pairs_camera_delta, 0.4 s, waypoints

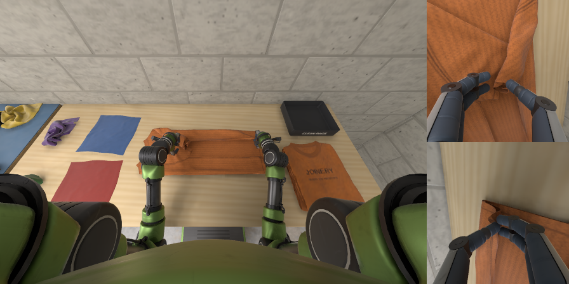R 249 -18 817, 0 -10 99, 21 97 10, 0, tips 0 -4 141, 12 6 144, -12 7 144. L -195 16 755, 1 14 99, 33 -94 13, 26, tips 0 23 146, 12 -21 147, -12 -21 147. Base. Head 0 58. Camera 721, 0 -53 -85

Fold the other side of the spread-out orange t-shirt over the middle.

R: position x=+0 y=+0 z=+0 thumb thumb_x=+0 thumb_y=+14 thumb_z=-7 index index_x=+0 index_y=-14 index_z=-7 middle middle_x=+0 middle_y=-13 middle_z=-6 | L: position x=-2 y=-24 z=+24 rotation rx=-13.0 ry=+4.9 rz=+6.2 grip=+10 thumb thumb_x=+0 thumb_y=+5 thumb_z=+0 index index_x=+0 index_y=-6 index_z=+0 middle middle_x=+0 middle_y=-5 middle_z=+0
